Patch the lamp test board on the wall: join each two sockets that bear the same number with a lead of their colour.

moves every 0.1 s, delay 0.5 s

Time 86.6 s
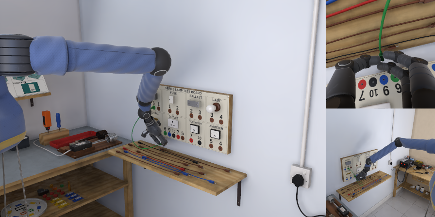C514 R495672732537583542450480584000t500489660i515514662m485501657e489539606

R510505484499518499500e488514514
R510506484499519500500i500478487
R510508484499519500500m500492494
R509509486499518499500t500516489i500479488m500493495
R508511487499518499500t500518487i500478486m500492494
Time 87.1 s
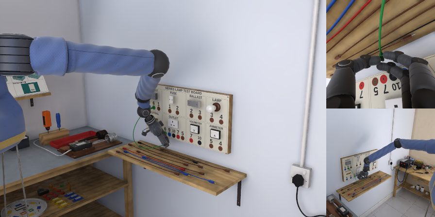C514 R502672722548583526482480596000t500489660i515514662m485500657e487542608

R507513489499518500500
R505516492499518500500t500516489i500479487m500493495
R503517495499517499500t500513491i500481489m500495497
R500515497500511499500t500510494i500484491m500498498
R498510499m500498499
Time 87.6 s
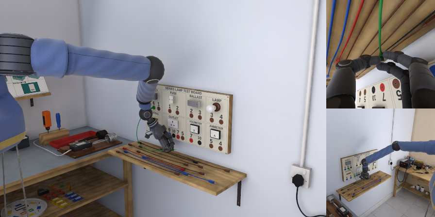C514 R509678714554584508516481597000t500489660i515514662m485500657e482549614

R498505498t500509495i500485492m500499499
R499501499
hold
Ri500486492
hold
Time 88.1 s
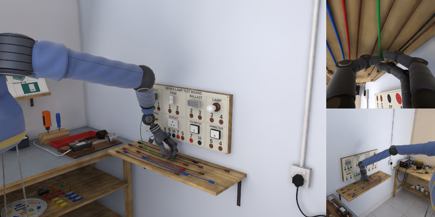C514 R511687710554584492542482589000t500489660i515514662m485500657e472559622

Rt500510493i500485491m500498498
Rt500508495i500488494
Rt500503498i500496498m500499499
Rt500499500i500501500m500501500
Rt500498500i500502500m500502500
Rt500496500i500504500m500504500
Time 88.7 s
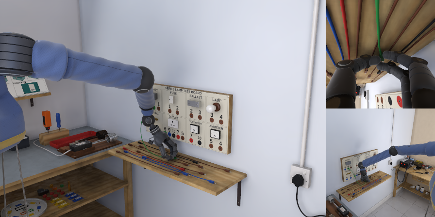C514 R511688710554584492541482589000t500489660i515514662m485501658e471561622

Rt500495500i500505500m500505500
Rt500492499i500507499m500514501
Rt500495499i500503499m500513502
Ri500499499m500510502
Rt500500499
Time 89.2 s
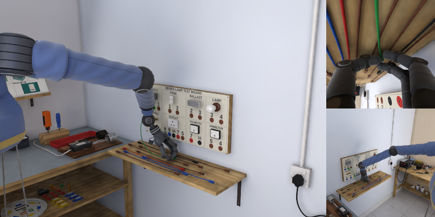C514 R511688710554584492541482589000t500488660i515514662m485501658e471561622

Rm500502501
hold
R498496499
R498492499
R499486499500499500500e500494503
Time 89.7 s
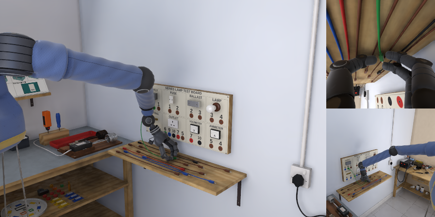C514 R511689710554584492541482589016t500480659i515520661m485516659e471561622

R499478499501496500500e509484496
R498472499502492500500e519480485
R498470500503489500500
R498472501503489500500
R499480501503489500500
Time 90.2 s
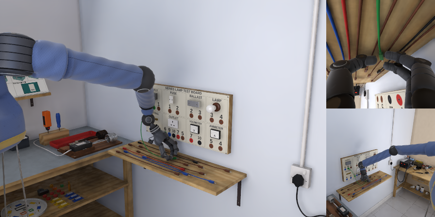C514 R511687710554584492541482589015t500480658i515518660m485518660e472560622

R499489502503490500500
R499495501502494501500
hold
hold
R498498499
